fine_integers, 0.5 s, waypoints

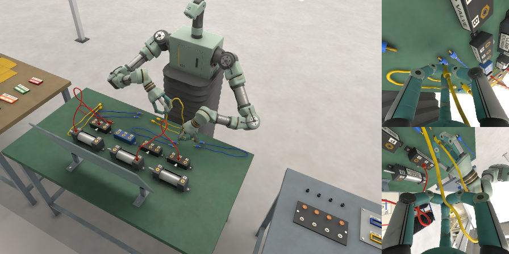R 422 48 265, 12 76 -64, -42 62 66, 7, tips 0 -13 132, 10 4 132, -10 6 132. L 395 114 66, 20 -47 -86, 95 -13 29, 9, tips 0 12 145, 10 -6 146, -12 -8 146. Base. Camera 1334 586 1234, -64 -28 -71, -45 89 6
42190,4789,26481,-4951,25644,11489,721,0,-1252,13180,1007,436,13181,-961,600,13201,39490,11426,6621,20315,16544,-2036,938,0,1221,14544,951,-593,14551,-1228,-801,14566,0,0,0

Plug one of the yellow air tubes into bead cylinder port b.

44973,-3108,28045,-1669,22262,14003,0,0,-940,12988,452,259,12898,-457,298,12890,50323,12569,13596,22437,17368,-2091,2381,0,-1353,12863,-1976,1191,11922,1873,1299,11865,1,-14,1
